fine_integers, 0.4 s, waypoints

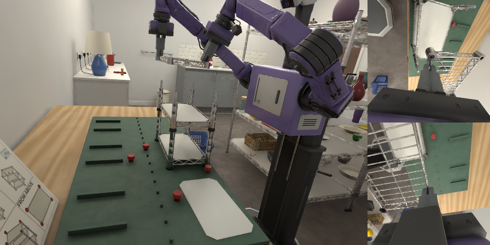R 591 -153 377, 0 0 -100, 100 -1 0, 4. L 452 18 378, 31 -21 -93, 95 0 31, 4. Base. Camera 771 807 407, -30 -90 -32, -95 28 10
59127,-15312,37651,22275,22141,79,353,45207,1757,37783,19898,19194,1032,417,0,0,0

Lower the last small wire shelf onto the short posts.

59069,-4845,33812,22242,22135,37,0,45153,12219,33949,19936,19184,1102,0,-2,0,1
